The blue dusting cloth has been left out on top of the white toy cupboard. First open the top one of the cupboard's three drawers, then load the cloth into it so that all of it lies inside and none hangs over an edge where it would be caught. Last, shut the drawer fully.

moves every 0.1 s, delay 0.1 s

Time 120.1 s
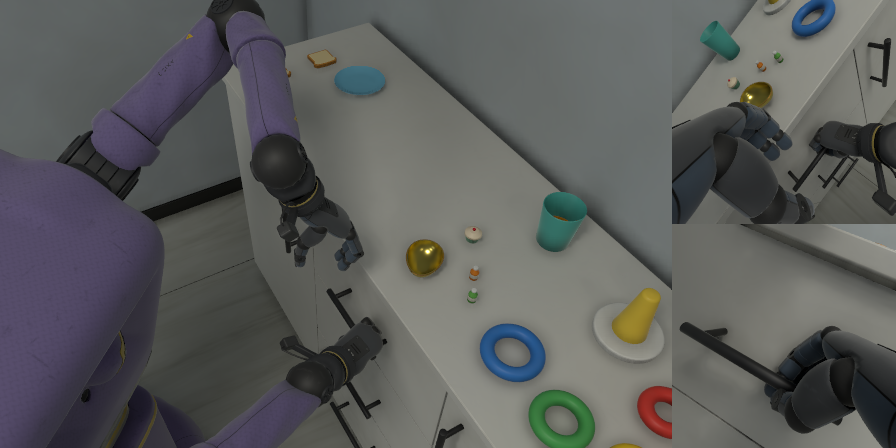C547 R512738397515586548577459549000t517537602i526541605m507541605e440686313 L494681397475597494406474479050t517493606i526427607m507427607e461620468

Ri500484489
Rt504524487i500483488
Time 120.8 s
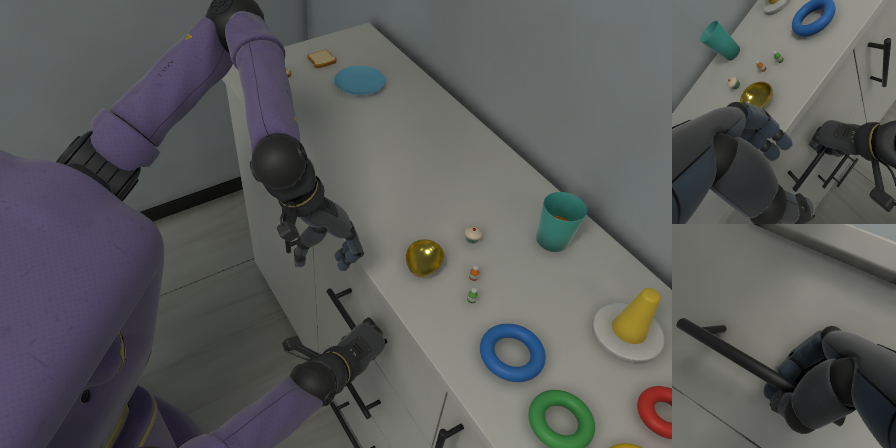C547 R513739397515586548577459549000t517535603i526539605m507539605e440685315 L494681397475597494406474479050t517493606i526427607m507427607e461620468

R496492498t500466502i500531502m500535501
R498489499t500476500m500534500
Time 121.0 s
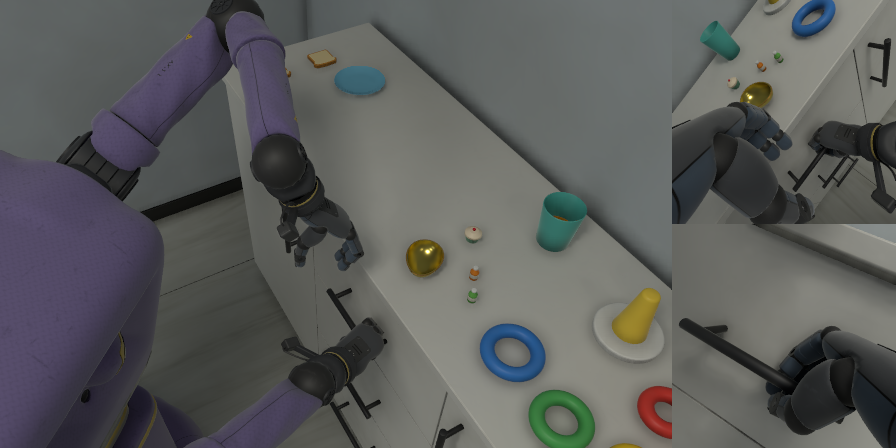C547 R512739397515587548577459549004t517527605i526547605m507547605e440686314 L494680397475597494406474479050t517493606i526427607m507427607e461620468

R500485500t500490499i500523500m500531498
R501483500m500531497 L500500500
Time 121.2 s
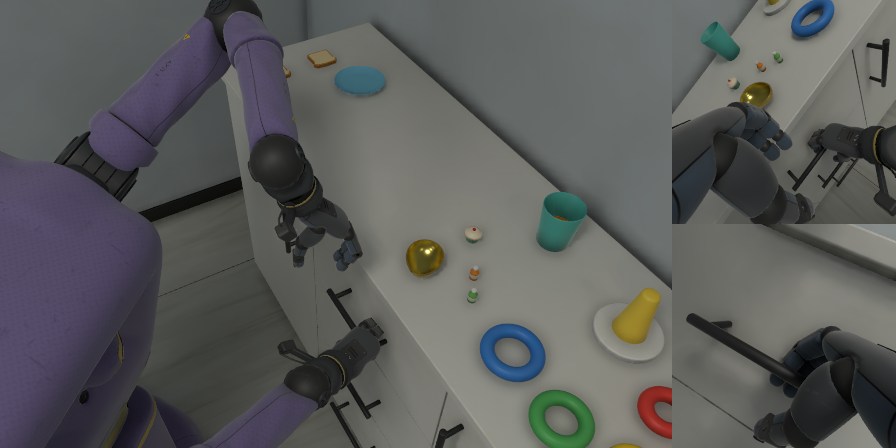C547 R511740396515586548577459549035t517506606i526557607m507557606e439688313 L493680397475597494406474479050t517493606i526427607m507427607e461621468

R499499500500500500500t500512500i500506500m500520498 L500499500
Ri500503500m500519498
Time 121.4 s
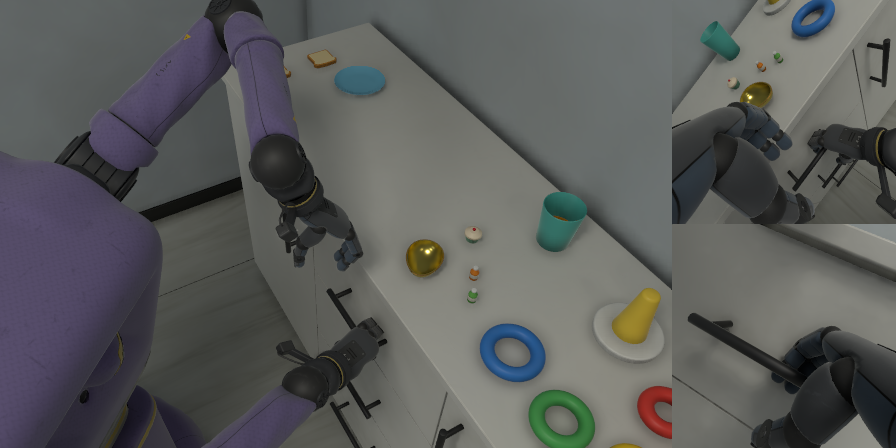C547 R511740396516586548577459548042t517504605i526561607m507561607e438690312 L494680397475597494406474479050t517493606i526427607m507427607e461621468

hold
Rm500517498 L501501502
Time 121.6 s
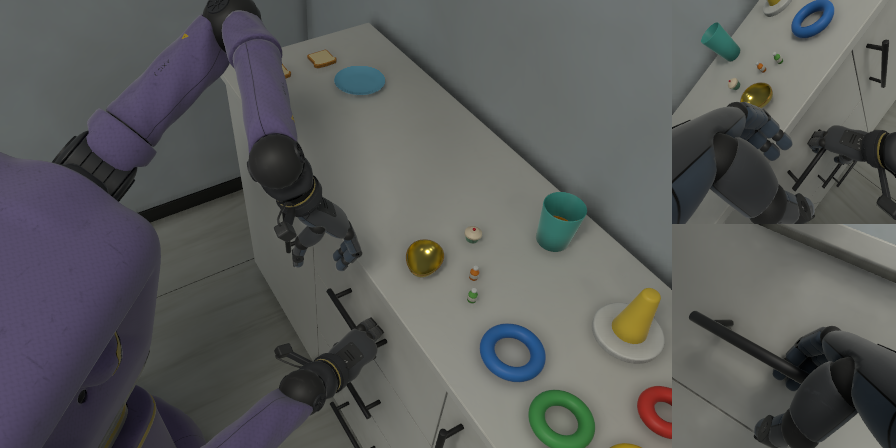C547 R511741396519585550576455547036t517512606i526564606m507564606e437692313 L493680396475597494406475479050t517493606i526427607m507427607e461620468

hold
R500500501499500500500m500518498
